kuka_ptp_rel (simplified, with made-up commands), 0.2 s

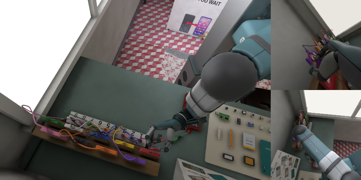R joints 66 88 114 -112 82, 286 -417 986, 87 -48 -8, -47 -87 11, 2, tips 19 34 106, 18 57 109, 6 45 62. Torso joints 863. Base. Camera 343 -538 1599, -43 13 -89, 14 99 7

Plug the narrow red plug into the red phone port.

PTP_REL {A1 0.22, A2 1.48, A3 -3.48, A4 0.60, A5 0.47}
GRIP(0.0)
SET_thumb({thumb_x -0.2, thumb_y 1.1, thumb_z -0.1})
SET_index({index_x 0.0, index_y 0.0, index_z -0.7})
